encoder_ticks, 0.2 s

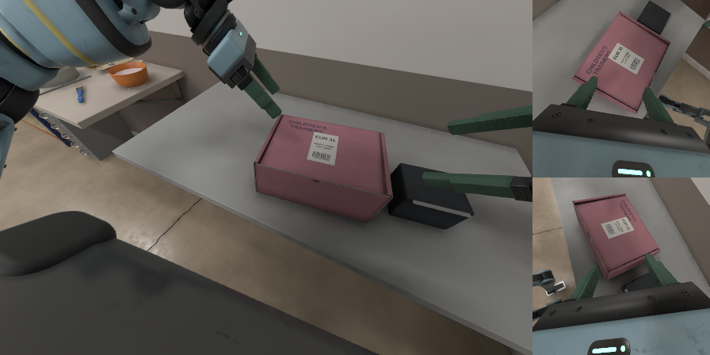R joints 129 63 -69 131 -86 62 -8, 462 -145 222, 47 59 -66, 88 -27 38, 80. L joints 135 50 -79 106 -68 68 -12, 527 128 220, 22 -61 -76, -94 -34 0, 79. Torso joints 331. Base. Camera 210 26 385, 59 22 -77, 34 -94 0
3520,2763,1260,3543,1065,2753,1959,80,3582,2620,1149,3257,1272,2816,1915,79,331,0,0,2048

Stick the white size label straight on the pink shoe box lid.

3519,2762,1260,3545,1062,2753,1961,80,3582,2620,1149,3257,1272,2816,1915,79,331,0,0,2048
